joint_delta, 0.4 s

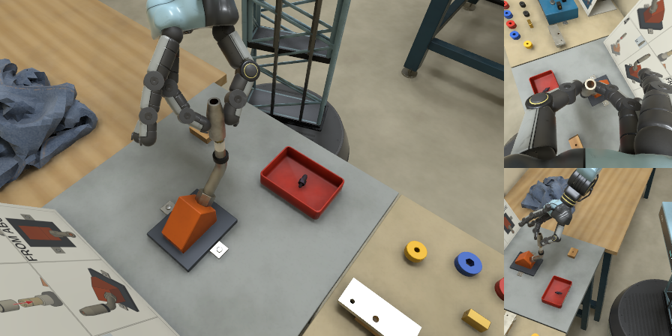R joints 16 25 9 132 112 27 -67, 682 49 212, 56 41 -72, 64 -76 7, 16, tips 0 -21 174, 30 95 176, 0 19 177, -30 102 174. Torso joints 564. Camera 1002 202 564, -57 -18 -80, -31 95 1

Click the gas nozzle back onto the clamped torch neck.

R493513493501525507472485t500534481i500500500m500449466r500505497
